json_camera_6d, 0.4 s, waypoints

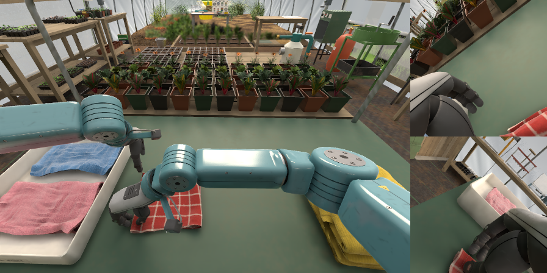R -176 206 428, -13 76 64, -99 -9 -9, 12, tips 16 34 124, 21 61 126, 4 61 125. L -193 68 516, 2 82 57, 26 55 -79, 57, tips 15 -11 124, 21 -83 125, 4 -83 126. Base. Head 0 40. Camera 451, 0 -77 -64
{"right": {"position": [-0.176, 0.206, 0.428], "rotation": [0.005, 0.643, -0.766, -0.992, -0.094, -0.085], "gripper": 0.012, "thumb": [0.016, 0.034, 0.124], "index": [0.021, 0.061, 0.126], "middle": [0.004, 0.061, 0.125]}, "left": {"position": [-0.193, 0.068, 0.516], "rotation": [0.965, -0.168, 0.200, 0.260, 0.549, -0.794], "gripper": 0.057, "thumb": [0.015, -0.011, 0.124], "index": [0.021, -0.083, 0.125], "middle": [0.004, -0.083, 0.126]}, "base": [0.000, 0.000, 0.000], "head": [0.000, 0.699]}

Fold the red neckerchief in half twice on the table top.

{"right": {"position": [-0.175, 0.209, 0.430], "rotation": [0.004, 0.641, -0.767, -0.992, -0.094, -0.083], "gripper": 0.018, "thumb": [0.017, 0.029, 0.125], "index": [0.021, 0.061, 0.125], "middle": [0.004, 0.061, 0.125]}, "left": {"position": [-0.201, 0.083, 0.526], "rotation": [0.965, -0.165, 0.202, 0.261, 0.604, -0.753], "gripper": 0.070, "thumb": [0.015, -0.004, 0.124], "index": [0.021, -0.089, 0.125], "middle": [0.004, -0.089, 0.126]}, "base": [0.000, 0.000, 0.000], "head": [0.000, 0.699]}
